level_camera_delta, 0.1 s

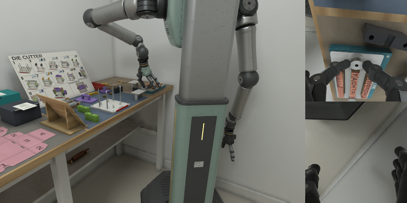R 529 774 1127, 5 100 1, -22 0 98, 126, tips 0 -75 145, 23 74 147, 0 74 147, -23 74 147. L -36 341 1260, 11 97 21, -88 -1 48, 20, tips 0 20 145, 23 -90 138, 0 -17 147, -23 -90 138. Base. Camera 1207, 1 34 94, 100 -2 0

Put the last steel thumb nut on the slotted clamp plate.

R500500500t500500500i500500500m500500500r500500500 L500503500500500500485t500497499i500500500m500505498r500500500 B500500500
